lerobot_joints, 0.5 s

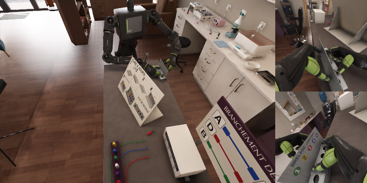R joints 43 25 -70 93 0 -28 127, 543 73 43, 18 89 -41, 98 -20 0, 64, tips 15 -8 123, 15 97 126, 6 44 74, -10 40 66, -22 39 60. L joints 42 39 -42 93 70 -52 33, 547 103 66, -12 -62 -77, -98 19 0, 68, tips 15 13 123, 15 -96 126, 6 -44 74, -10 -40 66, -21 -39 60. Torso joints 441. Base. Camera 1287 -508 842, -59 27 -76, 42 91 0
{"right_j1.pos": 42.9, "right_j2.pos": 24.5, "right_j3.pos": -69.5, "right_j4.pos": 93.0, "right_j5.pos": -0.2, "right_j6.pos": -28.2, "right_j7.pos": 126.7, "right_grip.pos": 67, "right_thumb_x.pos": 15.4, "right_thumb_y.pos": -8.2, "right_thumb_z.pos": 123.0, "right_index_x.pos": 14.7, "right_index_y.pos": 97.5, "right_index_z.pos": 125.6, "right_middle_x.pos": 6.0, "right_middle_y.pos": 43.9, "right_middle_z.pos": 74.4, "right_ring_x.pos": -9.8, "right_ring_y.pos": 40.5, "right_ring_z.pos": 65.7, "right_little_x.pos": -21.6, "right_little_y.pos": 39.4, "right_little_z.pos": 59.6, "left_j1.pos": 41.8, "left_j2.pos": 38.6, "left_j3.pos": -42.3, "left_j4.pos": 92.9, "left_j5.pos": 70.3, "left_j6.pos": -52.1, "left_j7.pos": 33.3, "left_grip.pos": 71, "left_thumb_x.pos": 15.0, "left_thumb_y.pos": 12.9, "left_thumb_z.pos": 122.6, "left_index_x.pos": 15.1, "left_index_y.pos": -96.3, "left_index_z.pos": 125.7, "left_middle_x.pos": 6.1, "left_middle_y.pos": -43.6, "left_middle_z.pos": 74.1, "left_ring_x.pos": -9.6, "left_ring_y.pos": -40.2, "left_ring_z.pos": 65.7, "left_little_x.pos": -21.2, "left_little_y.pos": -39.1, "left_little_z.pos": 59.8, "t1.pos": 440.8, "forward.pos": 0.0, "left.pos": 0.0, "turn_left.pos": 0.0}

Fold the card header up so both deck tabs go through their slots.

{"right_j1.pos": 38.5, "right_j2.pos": 25.0, "right_j3.pos": -65.7, "right_j4.pos": 92.3, "right_j5.pos": -5.5, "right_j6.pos": -21.8, "right_j7.pos": 131.7, "right_grip.pos": 63, "right_thumb_x.pos": 10.6, "right_thumb_y.pos": -6.0, "right_thumb_z.pos": 123.1, "right_index_x.pos": 12.6, "right_index_y.pos": 95.8, "right_index_z.pos": 125.4, "right_middle_x.pos": 6.0, "right_middle_y.pos": 44.0, "right_middle_z.pos": 74.4, "right_ring_x.pos": -9.8, "right_ring_y.pos": 39.4, "right_ring_z.pos": 65.6, "right_little_x.pos": -21.6, "right_little_y.pos": 39.4, "right_little_z.pos": 59.5, "left_j1.pos": 41.7, "left_j2.pos": 39.2, "left_j3.pos": -41.9, "left_j4.pos": 92.5, "left_j5.pos": 71.7, "left_j6.pos": -52.4, "left_j7.pos": 31.9, "left_grip.pos": 74, "left_thumb_x.pos": 15.2, "left_thumb_y.pos": 12.7, "left_thumb_z.pos": 122.7, "left_index_x.pos": 15.5, "left_index_y.pos": -104.7, "left_index_z.pos": 123.4, "left_middle_x.pos": 6.1, "left_middle_y.pos": -43.5, "left_middle_z.pos": 74.1, "left_ring_x.pos": -9.7, "left_ring_y.pos": -40.2, "left_ring_z.pos": 65.7, "left_little_x.pos": -21.0, "left_little_y.pos": -39.1, "left_little_z.pos": 59.8, "t1.pos": 440.4, "forward.pos": 0.1, "left.pos": 0.0, "turn_left.pos": 0.0}
